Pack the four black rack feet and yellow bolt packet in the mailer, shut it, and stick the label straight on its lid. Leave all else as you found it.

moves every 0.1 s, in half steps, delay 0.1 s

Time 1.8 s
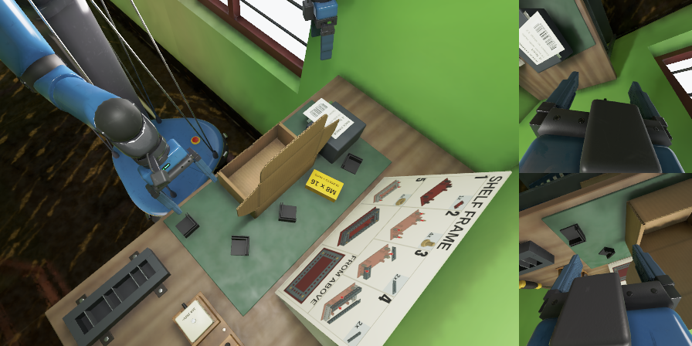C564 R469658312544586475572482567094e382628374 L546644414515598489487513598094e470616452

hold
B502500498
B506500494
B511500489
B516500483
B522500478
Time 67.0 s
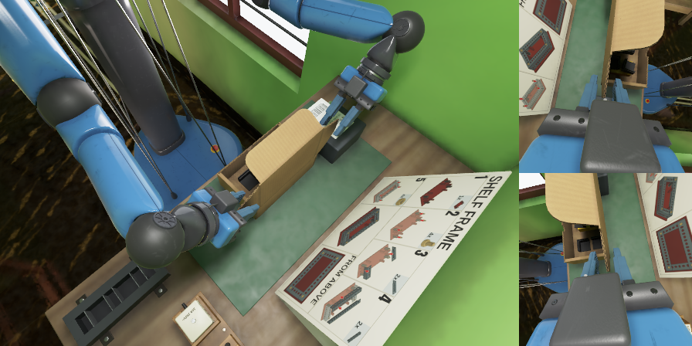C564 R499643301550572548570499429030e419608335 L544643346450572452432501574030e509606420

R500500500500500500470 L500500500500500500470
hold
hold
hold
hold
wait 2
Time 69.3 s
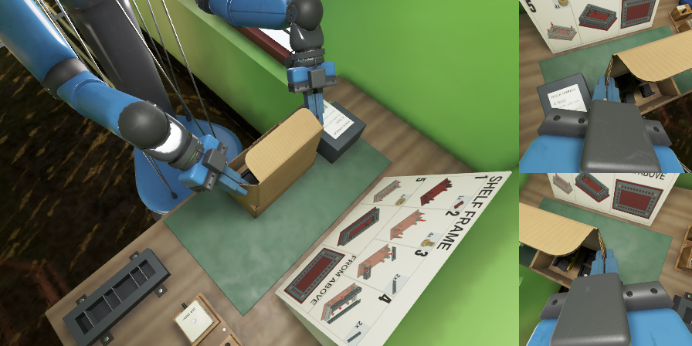C564 R497643309565571475464500407006e397626370 L536643348524572434406500466005e471626443

R509500511500548500500 L488500492500450500500
R509500511500548500500 L488500492499452498500
R506504515496546495500 L487502495493454494500
R501506517490542487500 L482506499485458489500
R490514522479526476500 L479514511474474480500
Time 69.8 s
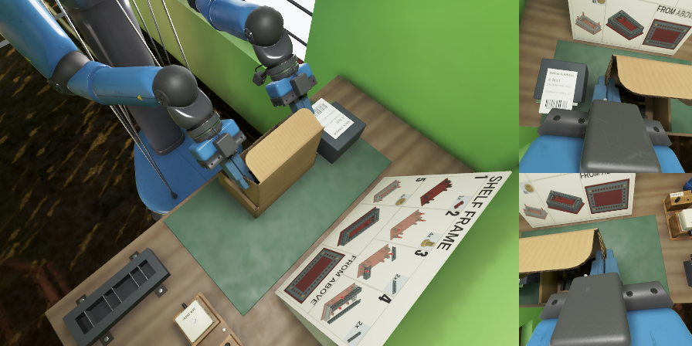C564 R498643313550568447427500432006e398626374 L533643347553568449430500428005e466627445

R480520524469510467500 L476520521468490470500
R476524525466502464500 L478524524466498464500
R476526521465500467500 L481526523466500466500
R483526516470498474500 L485526517472500470500
R488526512476498478500 L488524514478500474500
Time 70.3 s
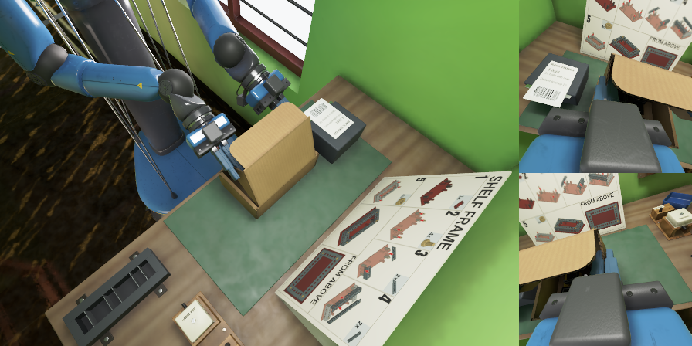C564 R493648319561533428423504437006e379628381 L527648352571533438435495424002e458627464

R489524509479498481500 L492520512482502477500
R489522509480498482500 L494520511482502477500
R489520509480496484500 L493518509484502478500
R490518506481496486500 L492516508488502481500
R493514505485498489500 L495512504490502487500
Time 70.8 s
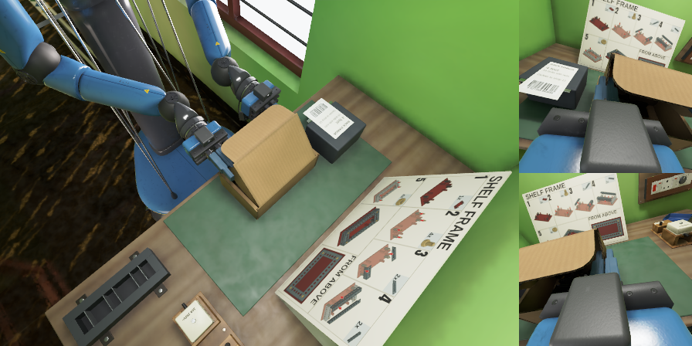C564 R491653321567506426426504433006e376627381 L525654355573506432432495427002e457627467

L498506501495500493500
R500504500499500498500
L502498499502500499500
hold
hold
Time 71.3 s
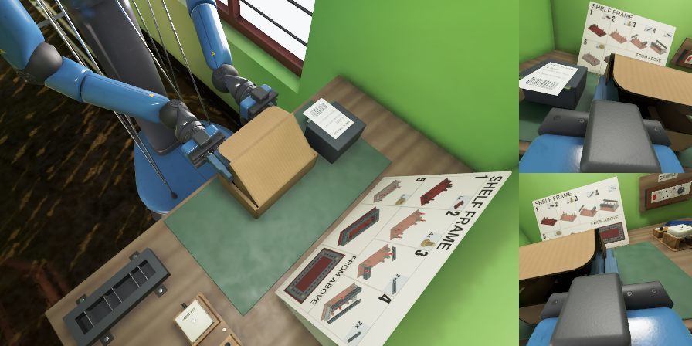C564 R490654322567500426426504433006e377627381 L524655355572500431431496428002e457627466

L502498499500498500540
L502500499500498500540
L502498499502500499540
R500502500500500500500 L500498500502500499540
L500500500500498500537
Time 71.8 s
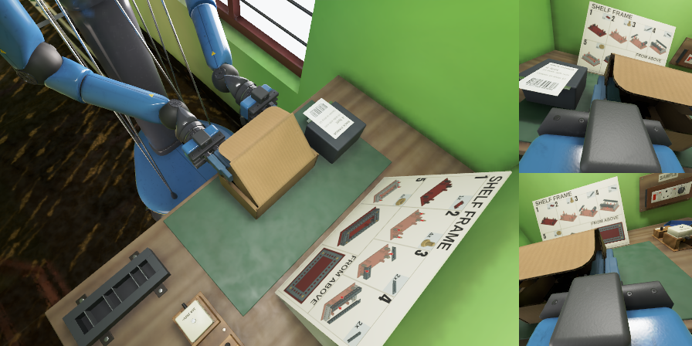C564 R490654322568500426426504433006e377627381 L524655355572500431431496428020e457627466

hold
hold
hold
L495500504
L478500520
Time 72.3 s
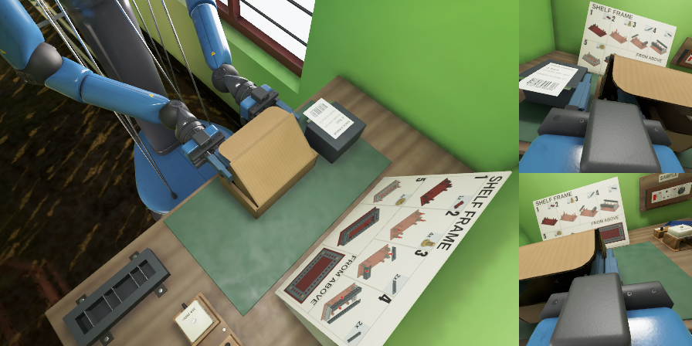C564 R490654322568499426426504432006e377627381 L524655355573500432432496427050e457627466

L462500538502502499500
L450496547508502499500
L449490545517504499500
L456486534530506500500
L464482524539510501500
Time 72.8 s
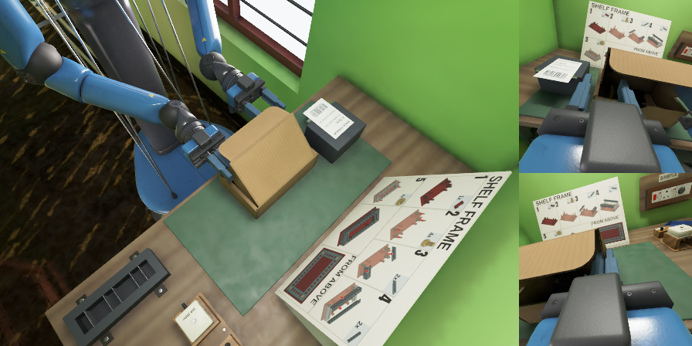C564 R490654322568499426426504432006e377627381 L513654366571507430430504429050e456623482

L471478514541512500500
L475478508541514500500
L478480500541516500500
L481480495541520500500
L482478488541522500500
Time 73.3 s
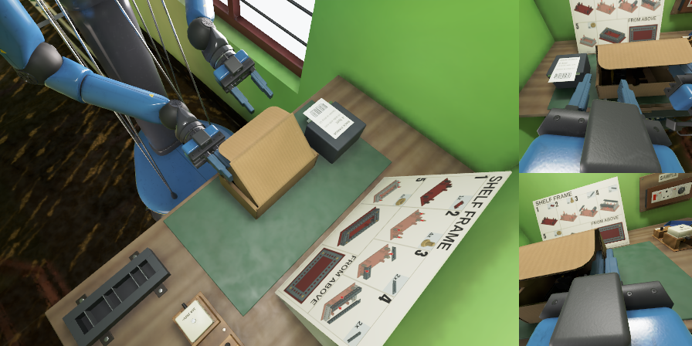C564 R490655322568499426426504432006e377627381 L505648368562535430422528445050e455621488

L481476480544526501500
L482478468548532502500
L483480459551538503500
L486480452550542505500
L488482446548546506500
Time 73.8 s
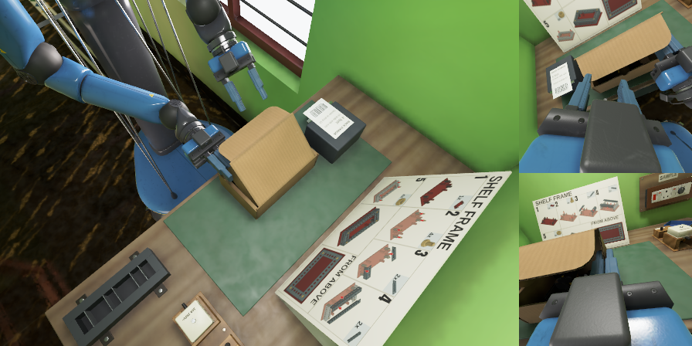C564 R490655322568500426426504433006e377627381 L500641361542565437411543486050e457627469

L490488444544550508500
L491490443542550508500
L493492442540552512500
L492494440536554513500
L494504444532550515500
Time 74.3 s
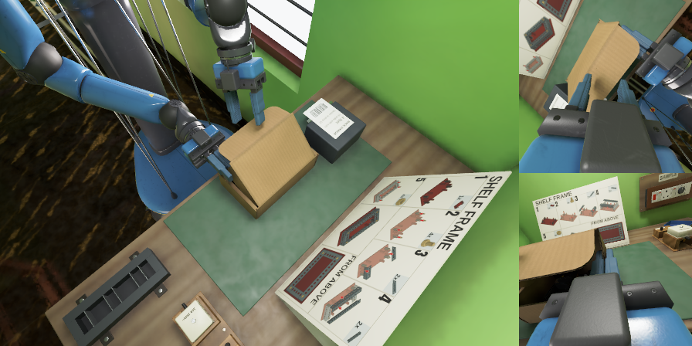C564 R490655322568500426426504433006e377627381 L498638345509589456415530544050e470625432

L494516450526546515500
L498526468515532511500
L499530487507514506500
L498520496503504501500
hold
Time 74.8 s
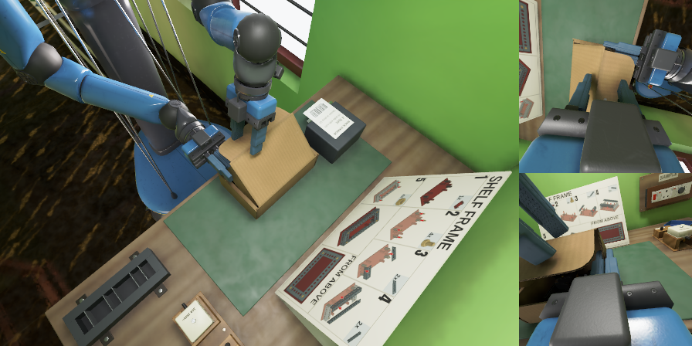C564 R490655322568499426426504432006e377627381 L497644335489595472431513571050e476620420

L500502500
hold
hold
hold
hold
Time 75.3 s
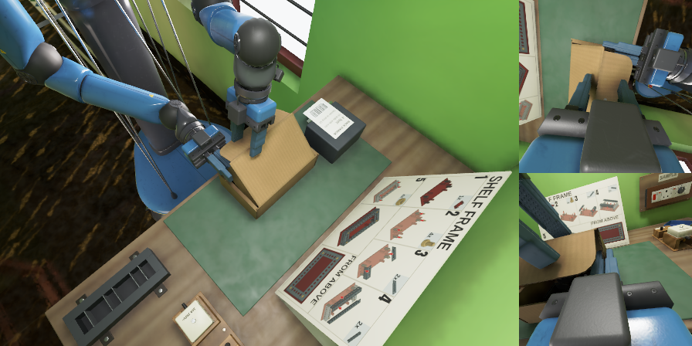C564 R490655322567500426426504433006e377627381 L497644335489595472431513571050e476620420

L500502500
hold
hold
R500500500500500500510
R500500500500500500508
hold
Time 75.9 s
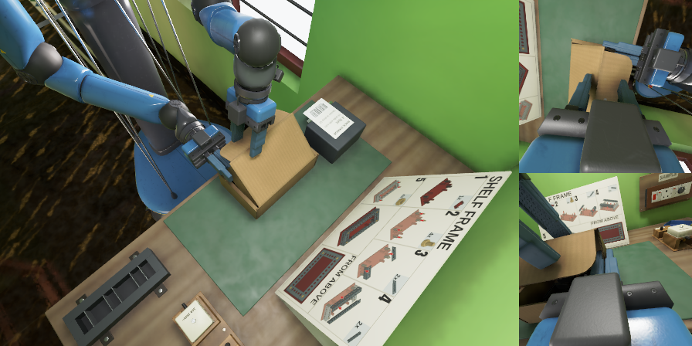C564 R490655322567500426426504433006e377627381 L497644335489595472431513571050e475620420

hold
hold
R485500517
R467500535
R452502535503498507500
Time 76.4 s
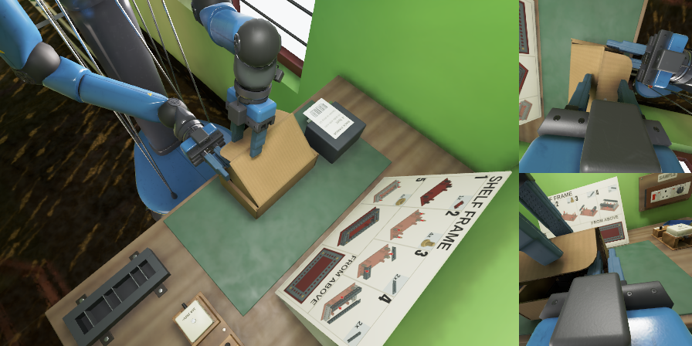C564 R487655325567500426426504433014e373627381 L497644335489595472431513571050e475620420

R447504524509494516500
R457508501513492521500
R473508477514490524500
R484504468513490525500
R494500470511490521500
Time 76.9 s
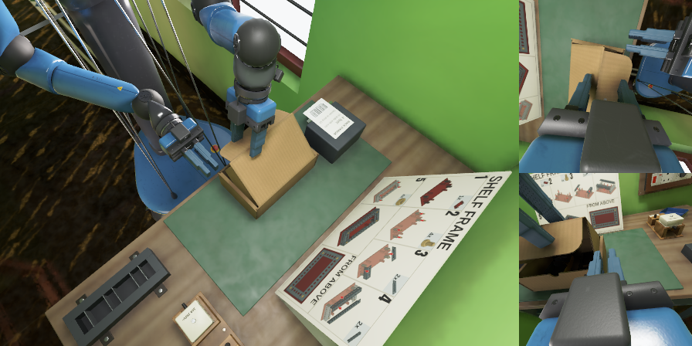C564 R477656325571519432431498428014e362625385 L497644335489595472431513571050e475620420

R500498474510492518500
R504496474509492516500
R509496475510490518500
R514494472512488519500
R520494470512486519500
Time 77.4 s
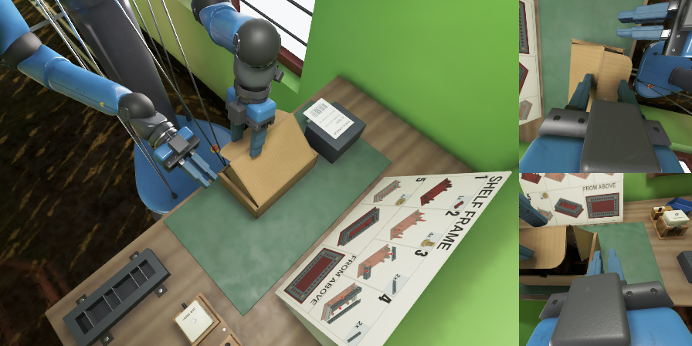C564 R478655316571539442439495421014e367626389 L497644335489595472431513571050e475620420

R529490466514484522500
R545488457521478530500
R562486452525470535500
R570492456526466537500
R574500465528466536500
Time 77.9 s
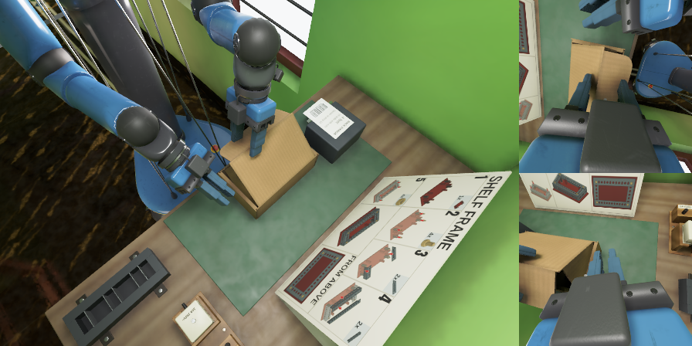C564 R492652305567567469460497408014e392627373 L497644335489595472431513571050e475620420

R577512481528464536500
R574524495527466534500
R568534508526468530500
R562538520524472527500
R552544530520476522500
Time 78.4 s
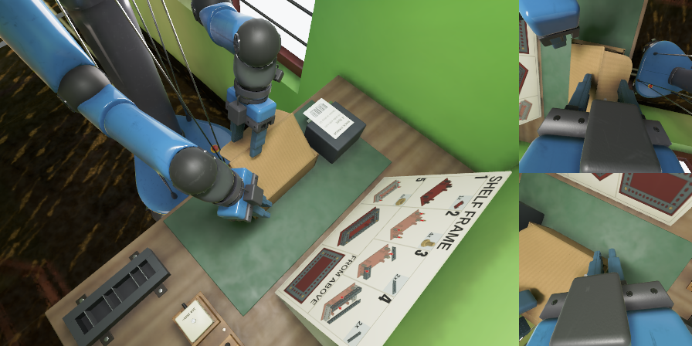C564 R512660304547588507489514402014e421614349 L497644335489595472431513571050e475620420

R539542536516480517500 L500502500495500498500
R521534535508488510500 L500508500486500488500
R508520525504496505500 L500516500481500480500
R499510513 L502520499477500477500
L503520497479500481500
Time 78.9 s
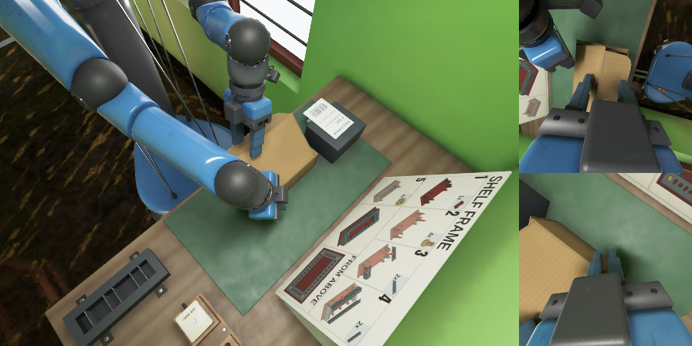C564 R518667311538591519497521402014e430607346 L497647335500592460433530568050e471623428

L508524492486502486500
L511526489
R500502500500500500500 L511524491502500499500
L510516492503498503500
hold
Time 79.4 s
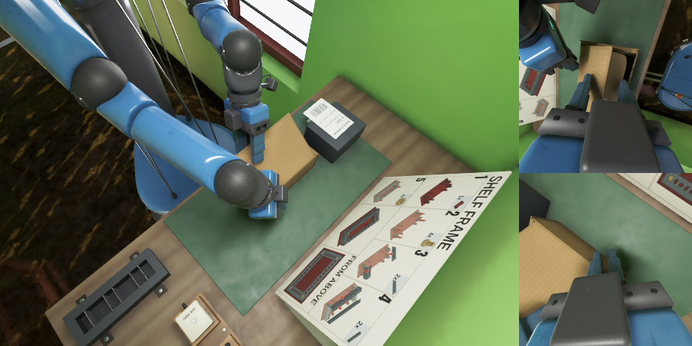C564 R517667311538590519497521402014e430607346 L499652333504590456435536567051e470624431

L504504498501500502500
hold
L502502499
L500506500499500498500
L497516503496500495500
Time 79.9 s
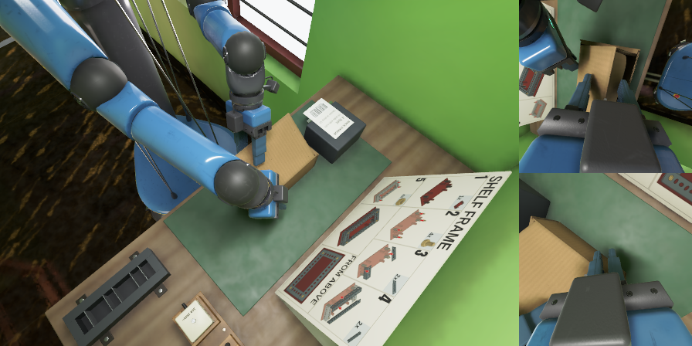C564 R517667311538590519497521402014e430607346 L499653333504590456435536567051e470624430

L494526507496502495497
L491528510506502504509
L491526510515500515500
L492524508521500519500
L492522508524500522500
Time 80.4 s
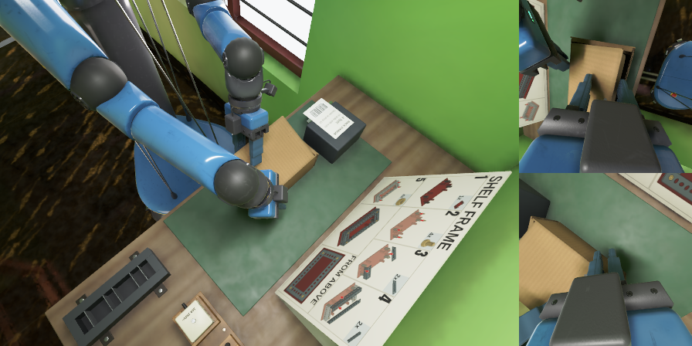C564 R517667311538591519497521402014e430608346 L497657335500591459434531569050e470624432

L495518504524500522500
R496494495 L497514503523500525500
R483482479 L499512503523500525500
R470468469 L499512503524500522500
R460458476 L498514501524500522500
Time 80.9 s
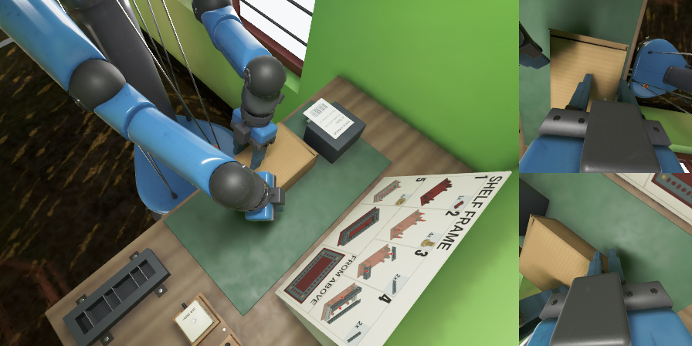C564 R514664307538591518497521402014e428608345 L496661336479596482431498572050e477619419

R453456491 L500512500521500519500
R451456507 L500508500514500514500
R454458519
R457462522500502500500 L499508503503500503500
R468472516 L500498504500500500500
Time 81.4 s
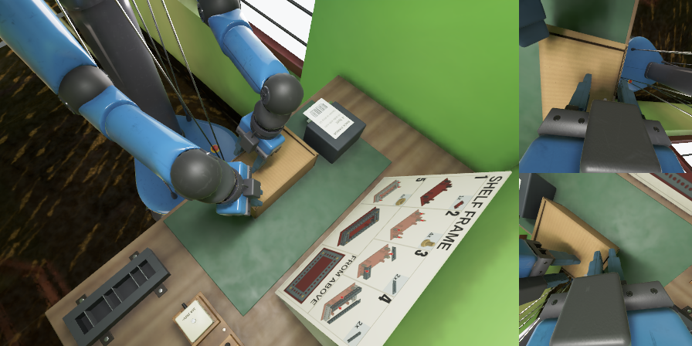C564 R501652310539590518497521402014e419615350 L496662336469595492432484571050e481615412

R483486507 L505472511498498494500
L516456522491496484500
R501500502 L528462540483494470500
L536478556477492460500
L540490564473490457500
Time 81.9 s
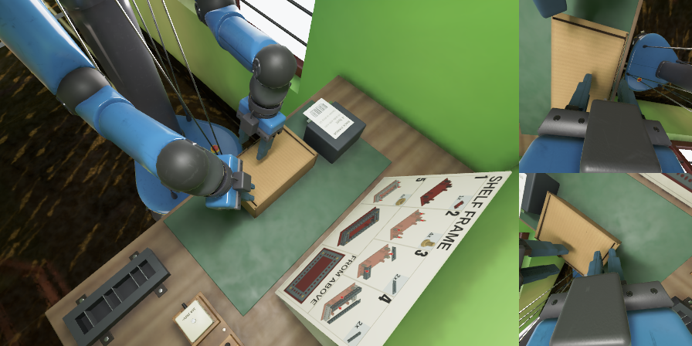C564 R499650310538590518497521402014e417616350 L502655344490597480428507569050e475622425

L541498563473490455500
L543502562474490452500
L544504560474490452500
L546506559474490452500
L546506559474490452500
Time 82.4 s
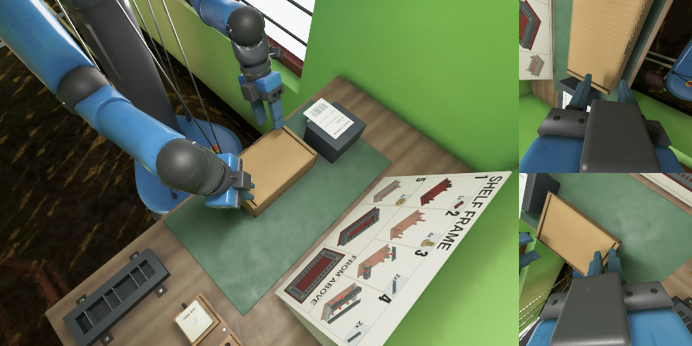C564 R499650310539590518497521402014e417616350 L513655359529586459433549556050e464628449

L546508559476490454500
L545510557476488454500
L546514554474488452500
L545514551474490454500
L538514540479492461500
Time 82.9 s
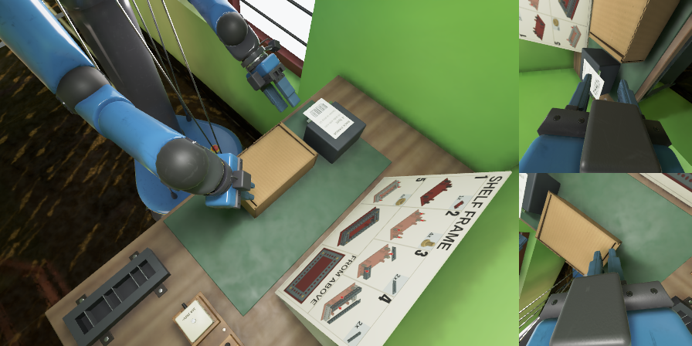C564 R499650310539590518497521402014e417616350 L527658376568549446462587532050e448624478

L535514531482492468500
L535514522485492474500
L538514512489494479500
L529510503494498485500
hold
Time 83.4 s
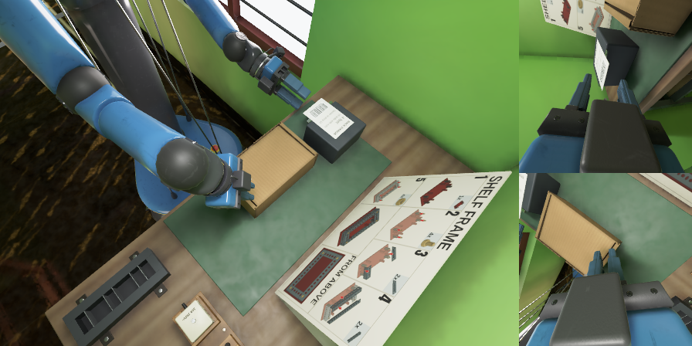C564 R499650310539590518497521402014e417616350 L536661381579527445481596519050e446623478

hold
hold
hold
hold
L515498494
